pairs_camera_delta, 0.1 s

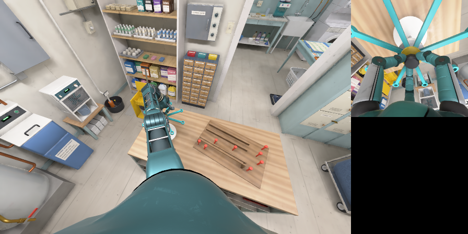R -87 -25 857, 0 62 79, -95 25 -20, 27, tips 0 -17 151, 22 12 152, -20 11 151. Base. Head 3 52. Camera 1713, 0 -62 -79

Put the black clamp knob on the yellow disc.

position x=+0 y=+0 z=+0 rotation rx=+0.0 ry=+0.4 rz=+0.9 grip=-15 thumb thumb_x=+0 thumb_y=+13 thumb_z=-7 index index_x=-23 index_y=-18 index_z=-15 middle middle_x=+20 middle_y=-13 middle_z=-12 | base forward=+0 left=+0 turn_left=+0.0 | head pan=-0.1 tilt=+0.0
